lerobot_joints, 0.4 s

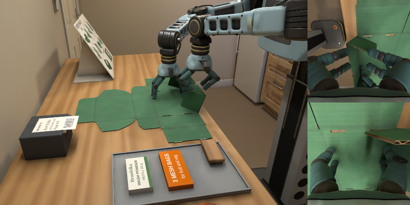R joints 80 10 -91 66 -98 84 57, 531 -21 895, 0 0 -100, -100 1 0, 106, tips 18 -61 131, 19 61 131, -19 61 131, -19 -61 131. L joints 100 37 -104 104 -85 79 62, 459 118 963, 2 -1 -100, 100 -6 2, 33, tips 18 24 109, 19 -25 109, -19 -25 109, -19 25 109. Torso joints 710. Base. Camera 738 911 1322, -14 -89 -44, -99 16 -2
{"right_j1.pos": 80.5, "right_j2.pos": 10.3, "right_j3.pos": -91.0, "right_j4.pos": 66.3, "right_j5.pos": -97.6, "right_j6.pos": 83.8, "right_j7.pos": 57.0, "right_grip.pos": 95, "right_thumb_x.pos": 18.4, "right_thumb_y.pos": -61.1, "right_thumb_z.pos": 130.9, "right_index_x.pos": 18.6, "right_index_y.pos": 61.3, "right_index_z.pos": 131.0, "right_middle_x.pos": -18.6, "right_middle_y.pos": 61.4, "right_middle_z.pos": 131.0, "right_ring_x.pos": -18.6, "right_ring_y.pos": -61.3, "right_ring_z.pos": 130.8, "left_j1.pos": 100.0, "left_j2.pos": 37.5, "left_j3.pos": -104.3, "left_j4.pos": 103.9, "left_j5.pos": -84.8, "left_j6.pos": 79.0, "left_j7.pos": 61.8, "left_grip.pos": 29, "left_thumb_x.pos": 18.3, "left_thumb_y.pos": 24.1, "left_thumb_z.pos": 109.0, "left_index_x.pos": 18.6, "left_index_y.pos": -24.8, "left_index_z.pos": 108.9, "left_middle_x.pos": -18.6, "left_middle_y.pos": -24.7, "left_middle_z.pos": 108.8, "left_ring_x.pos": -18.6, "left_ring_y.pos": 24.6, "left_ring_z.pos": 108.7, "t1.pos": 709.8, "forward.pos": 0.0, "left.pos": 0.0, "turn_left.pos": 0.0}

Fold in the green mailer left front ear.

{"right_j1.pos": 79.5, "right_j2.pos": 14.8, "right_j3.pos": -92.1, "right_j4.pos": 78.0, "right_j5.pos": -99.0, "right_j6.pos": 83.3, "right_j7.pos": 64.3, "right_grip.pos": 92, "right_thumb_x.pos": 18.3, "right_thumb_y.pos": -59.4, "right_thumb_z.pos": 131.5, "right_index_x.pos": 18.6, "right_index_y.pos": 59.5, "right_index_z.pos": 131.2, "right_middle_x.pos": -18.6, "right_middle_y.pos": 59.4, "right_middle_z.pos": 131.9, "right_ring_x.pos": -18.6, "right_ring_y.pos": -60.2, "right_ring_z.pos": 131.8, "left_j1.pos": 100.9, "left_j2.pos": 43.4, "left_j3.pos": -100.7, "left_j4.pos": 104.1, "left_j5.pos": -83.9, "left_j6.pos": 77.2, "left_j7.pos": 39.7, "left_grip.pos": 31, "left_thumb_x.pos": 18.3, "left_thumb_y.pos": 25.0, "left_thumb_z.pos": 108.9, "left_index_x.pos": 18.6, "left_index_y.pos": -26.6, "left_index_z.pos": 109.6, "left_middle_x.pos": -18.6, "left_middle_y.pos": -26.5, "left_middle_z.pos": 109.5, "left_ring_x.pos": -18.6, "left_ring_y.pos": 25.2, "left_ring_z.pos": 109.9, "t1.pos": 709.0, "forward.pos": 0.0, "left.pos": 0.2, "turn_left.pos": 0.0}
